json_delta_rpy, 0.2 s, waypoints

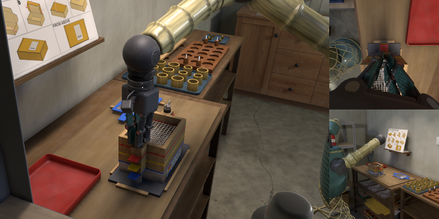R 673 251 172, 0 -1 -100, 96 -29 0, 13. Base. Camera 357 951 675, 30 -83 -48, -93 -37 6

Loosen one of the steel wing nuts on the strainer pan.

{"arm": {"position": {"x": 0.3, "y": -0.1, "z": -0.2}, "rotation": {"roll": 0.0, "pitch": 0.0, "yaw": -0.5}, "grip": 0.47}, "base": {"forward": 0.2, "left": 0.0, "turn_left": 0.0}}
